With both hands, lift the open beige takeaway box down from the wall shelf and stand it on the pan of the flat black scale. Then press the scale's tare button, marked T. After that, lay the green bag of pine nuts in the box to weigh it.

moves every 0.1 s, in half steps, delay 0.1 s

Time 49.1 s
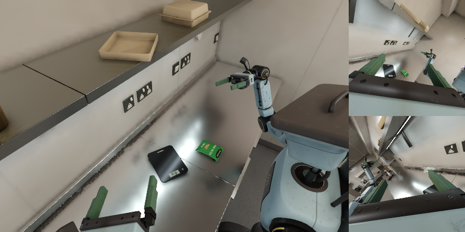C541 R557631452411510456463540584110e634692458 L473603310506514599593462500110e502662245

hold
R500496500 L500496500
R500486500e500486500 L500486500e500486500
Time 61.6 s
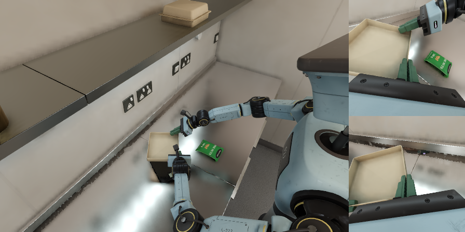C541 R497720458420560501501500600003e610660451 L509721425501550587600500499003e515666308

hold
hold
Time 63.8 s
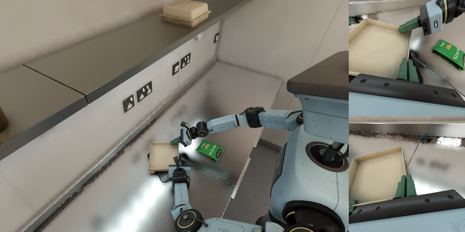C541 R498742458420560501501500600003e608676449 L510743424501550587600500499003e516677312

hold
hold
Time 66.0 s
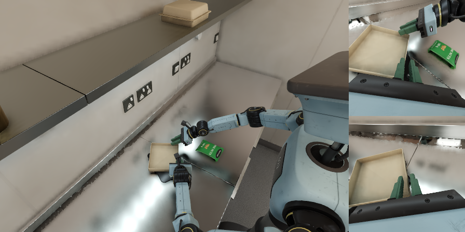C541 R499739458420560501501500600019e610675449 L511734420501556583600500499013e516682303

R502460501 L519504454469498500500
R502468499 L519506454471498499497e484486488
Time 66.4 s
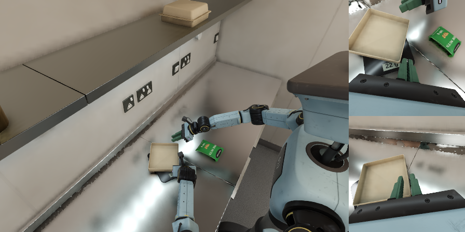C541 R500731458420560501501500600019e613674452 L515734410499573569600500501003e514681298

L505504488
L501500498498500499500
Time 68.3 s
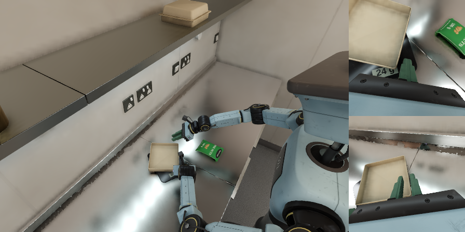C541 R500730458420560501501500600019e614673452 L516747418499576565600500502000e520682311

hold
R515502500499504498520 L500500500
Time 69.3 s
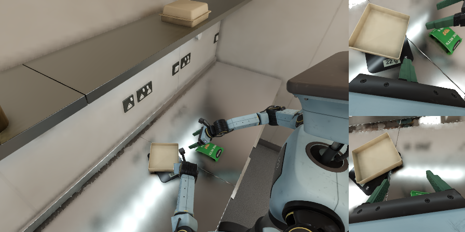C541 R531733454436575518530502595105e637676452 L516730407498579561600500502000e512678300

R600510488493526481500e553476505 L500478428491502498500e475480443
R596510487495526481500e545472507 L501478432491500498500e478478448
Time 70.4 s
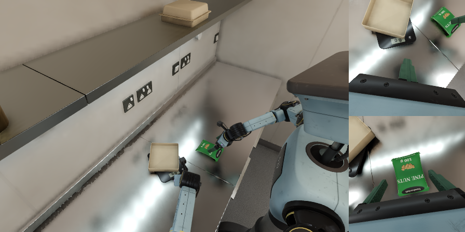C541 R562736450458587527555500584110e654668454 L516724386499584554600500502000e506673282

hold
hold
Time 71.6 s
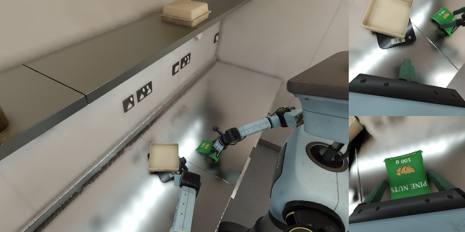C541 R558750454457587526553500585110e651675450 L516724386499584554600500502000e506673282

hold
hold
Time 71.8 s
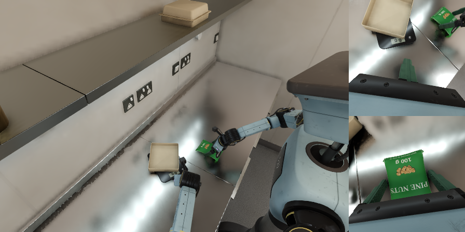C541 R558750454457587527553500585110e650676449 L516724386499584554600500502000e506673282

hold
R500500500500500500460
R500500500500500500460
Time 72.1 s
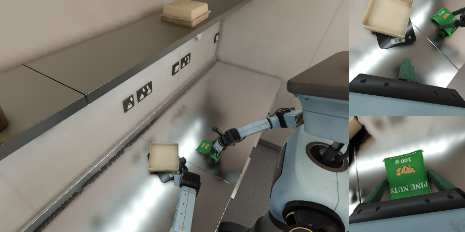C541 R558750454457586527553500585110e650676449 L516724386499584554600500502000e506673282

R500500500500500500460
R500500500500500500490
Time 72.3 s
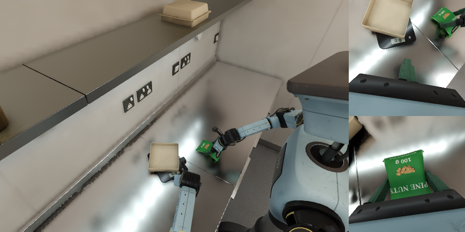C541 R558750454457586527553500585086e650676449 L516724386499584554600500502000e506673282

R500500500500500500490
R500500500500500500490
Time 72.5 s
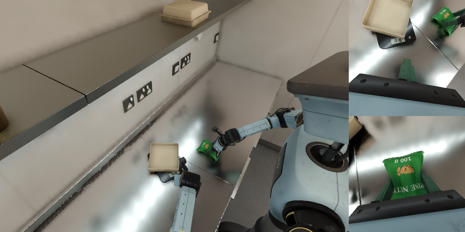C541 R558750454457586526553500585072e650676449 L516724386499584554600500502000e506673282

R500500500500500500490
R500500500502500499490
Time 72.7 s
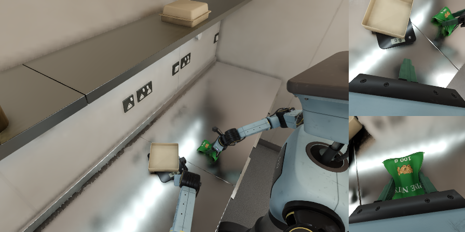C541 R558750454457586526553500585060e650676449 L516724386499584554600500502000e506673282

R500500500500500500490
R502500499500500500490
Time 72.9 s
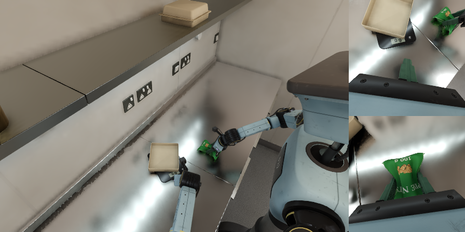C541 R558750454457586527553500585052e650676449 L516724386499584554600500502000e506673282

R502502501499500498490
R500502500499500498490
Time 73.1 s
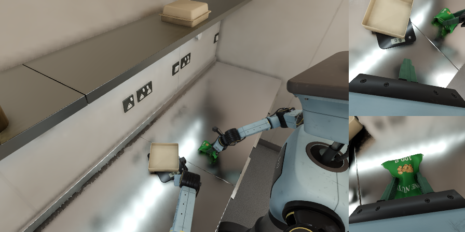C541 R558750454457586527553500585044e650676449 L516724386499584554600500502000e506673282

R500502500500500500490
R499504498500500500490
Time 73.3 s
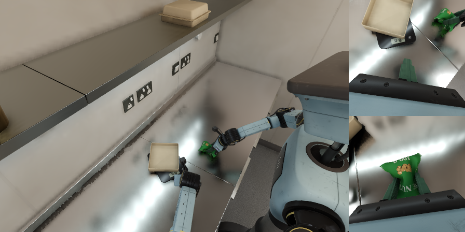C541 R558750454458586527553500585037e650675450 L516724386499584554600500502000e506673282

R502508499499500498490 L501500502
R502508499499500498490
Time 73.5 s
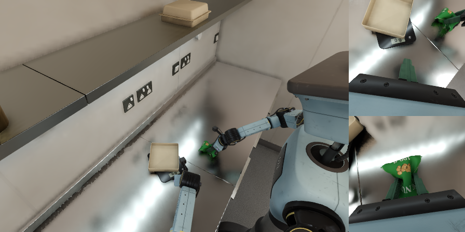C541 R558749454457586527553500585028e650675450 L516724386499584554600500502000e506673282

R502508501499502498490
R502510501498502499490
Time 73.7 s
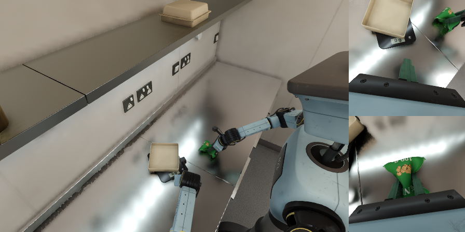C541 R558749454457586527553500585023e650675450 L516724386499584554600500502000e506673282

R504512501499500498490
R503512503
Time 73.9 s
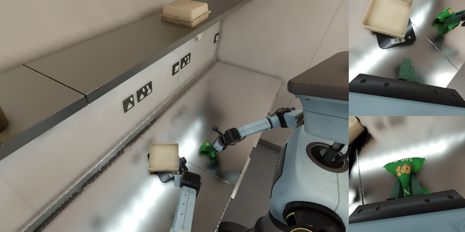C541 R558749454457586527554500584019e650675450 L516724386499584554600500502000e506673282

R505516503499500498500
hold
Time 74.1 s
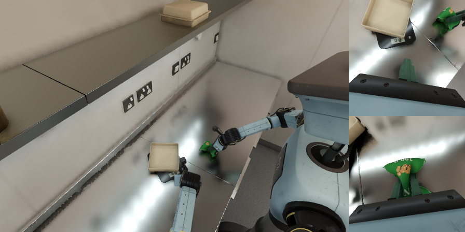C541 R558748454457586527553500584018e650675450 L516724386499584554600500502000e506673282

R501506502499500498493
R496490501499500498504
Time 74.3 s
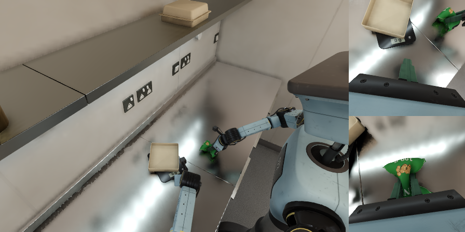C541 R558748454457586527554500584018e651675450 L516724386499584554600500502000e506673282

R487464499
R478432495
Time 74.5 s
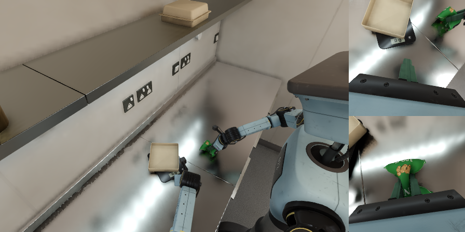C541 R557746454458586527554500584016e650675450 L516724386499584554600500502000e506673282

R458418490500496500500e472482520
R436426484500490500500
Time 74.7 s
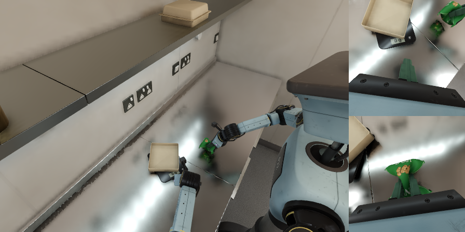C541 R554738453458586527553500585015e649673452 L516724386499584554600500502000e506673282

R418448478498484501500
R407474475498480501500
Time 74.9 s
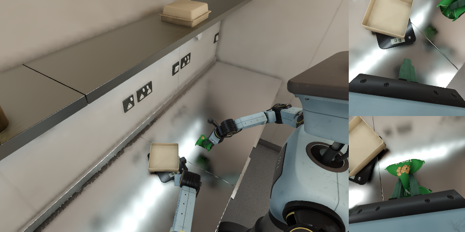C541 R546730451456586525549500587015e644672453 L516724386499584554600500502000e506673282

R400490474500478500500
R398496473500476500500
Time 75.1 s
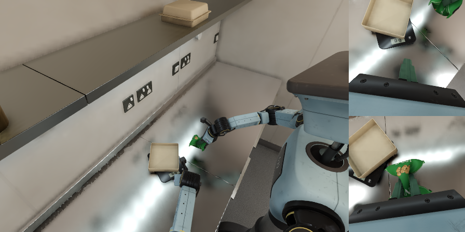C541 R536728448455587521542500591015e636675453 L516724386499584554600500502000e506673282

R397498471500476500500
R400500473500476500500
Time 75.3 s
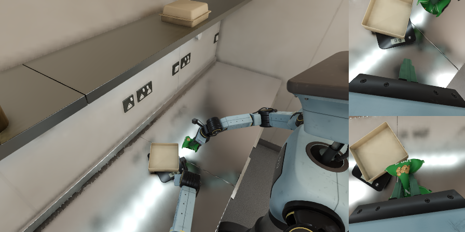C541 R524728445453587516533500594015e626678451 L516724386499584554600500502000e506673282

R400500473500476500500
R400500473501476502500
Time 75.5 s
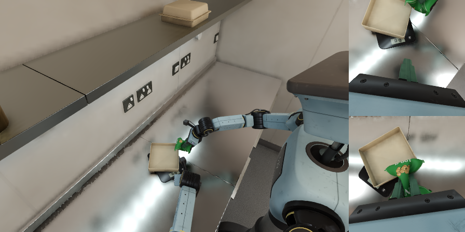C541 R513728442452587512524500597015e616679448 L516724386499584554600500502000e506673282

R402504472501476502500
R404512471500476500500
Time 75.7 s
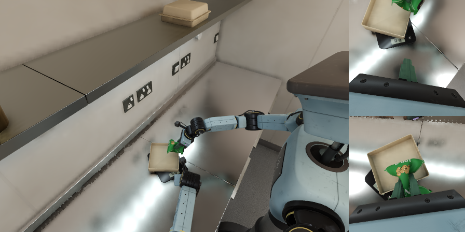C541 R502728439451587508515500599015e605679445 L516724386499584554600500502000e506673282

R422518477500480500500
R448522485500486500500
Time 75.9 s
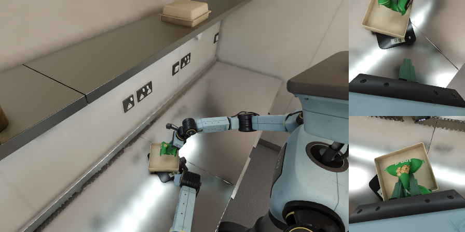C541 R491730436450587503506500600015e595677441 L516724386499584554600500502000e506673282

R476518494501492502500
R493508498
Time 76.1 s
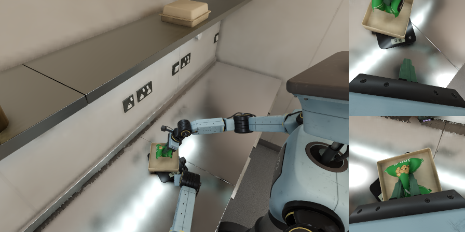C541 R487732435450587501502500600015e589676437 L516724386499584554600500502000e506673282

hold
hold
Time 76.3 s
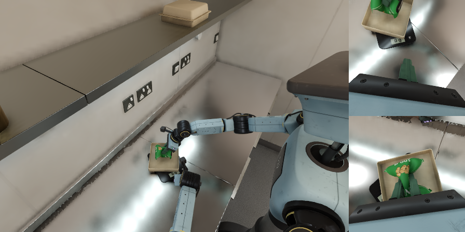C541 R486733435450586501501499600015e588676436 L516724386499584554600500502000e506673282

R501500502
hold
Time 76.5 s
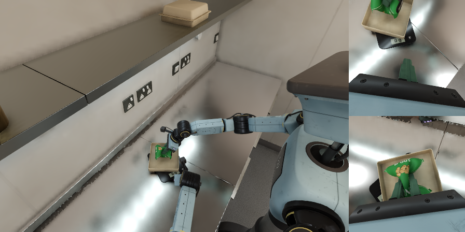C541 R486733435450586501501499600015e588676436 L516724386499584554600500502000e506673282

hold
R500508500
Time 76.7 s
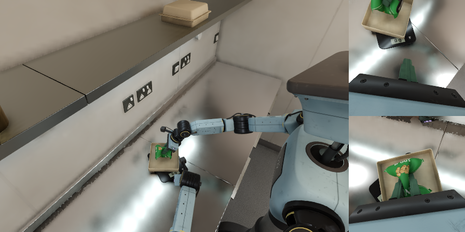C541 R486733435450586501501499600015e588676436 L516724386499584554600500502000e506673282

R500520500
R499534498
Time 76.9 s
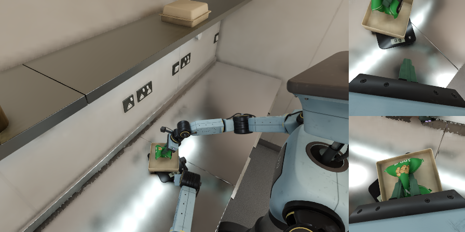C541 R486734435450586501501499600015e588677436 L516724386499584554600500502000e506673282

R499542498
R502536499
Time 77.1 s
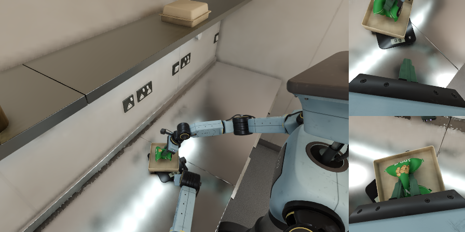C541 R486738435450586501501500600015e587677435 L516724386499584554600500502000e506673282

R502526499499500498540
R502516499499500498540
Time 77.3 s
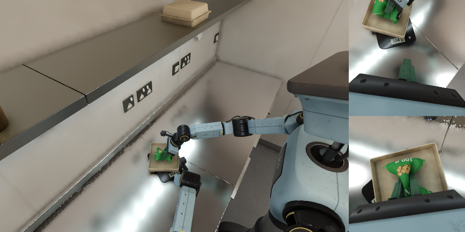C541 R486741435449586501501499600016e587678433 L516724386499584554600500502000e506673282

R500510500500500500540
R500502500500500500540
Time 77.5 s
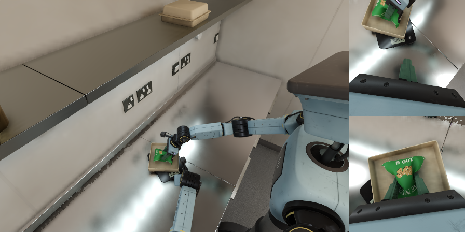C541 R486743435450587501501500600046e586679432 L516724386499584554600500502000e506673282

R500500500500500500532
R500498500
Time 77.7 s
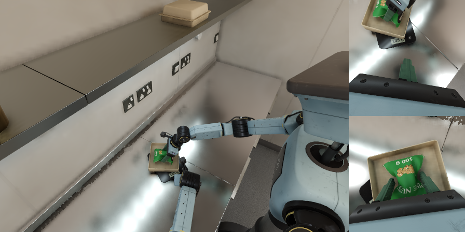C541 R486743435450587501501500600074e586679432 L516724386499584554600500502000e506673282

hold
hold
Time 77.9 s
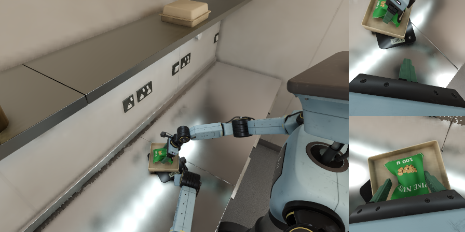C541 R486743435450587501501499600085e586679432 L516724386499584554600500502000e506673282

hold
hold
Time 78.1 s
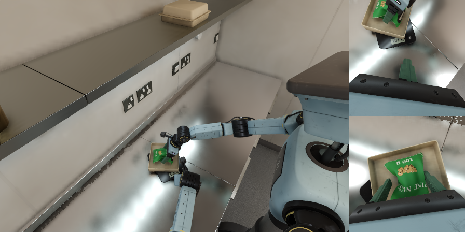C541 R486743435450587501501500600085e587679432 L516724386499584554600500502000e506673282

R502488499
R502472499500500500508
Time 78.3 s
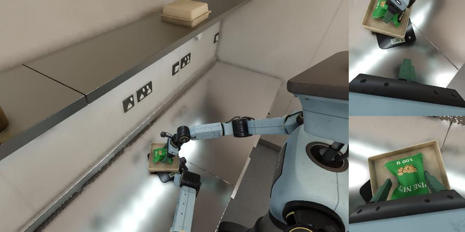C541 R486743435450587501501500600085e587679432 L516724386499584554600500502000e506673282

R506448500
R509428502500500500505
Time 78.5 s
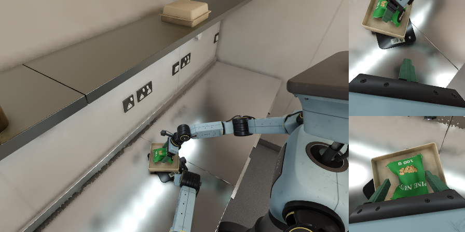C541 R487739435450587501501500600093e587678434 L516724386499584554600500502000e506673282

R509420502
R508424500
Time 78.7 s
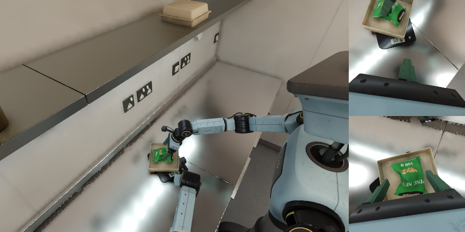C541 R488730435450586501501499600098e589677437 L516724386499584554600500502000e506673282

R506442500
R504464501
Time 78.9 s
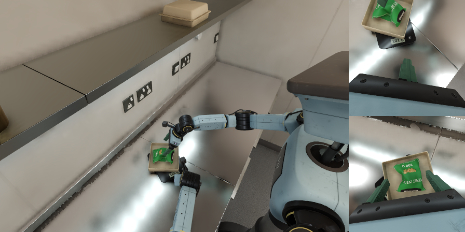C541 R489722435450586501501499600098e591674440 L516724386499584554600500502000e506673282

R502484501
R500496500500500500503
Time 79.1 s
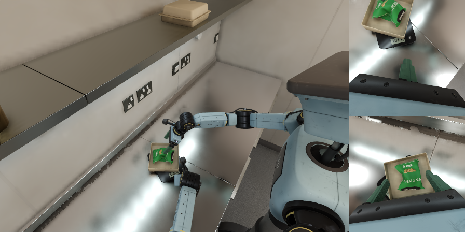C541 R489719435450587501501499600098e591673442 L516724386499584554600500502000e506673282

hold
hold
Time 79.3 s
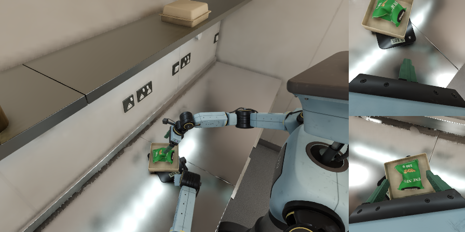C541 R489719435450587501501499600101e591673442 L516724386499584554600500502000e506673282

hold
hold
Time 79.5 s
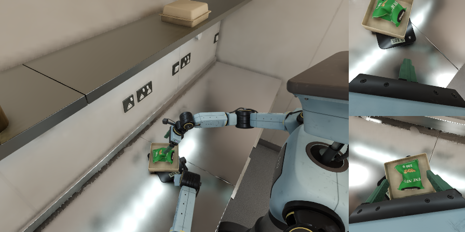C541 R489719435450587501501499600101e591673442 L516724386499584554600500502000e506673282

L500500500500500500540
L500500500500500500540
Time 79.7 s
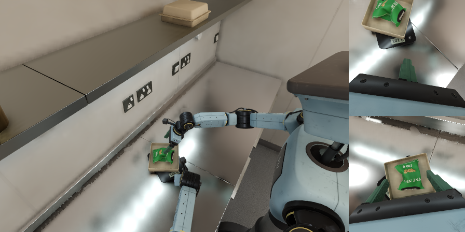C541 R489719435450587501501499600101e591673442 L516724386499584554600500502000e506673282

L500500500500500500540
L500500500500500500540
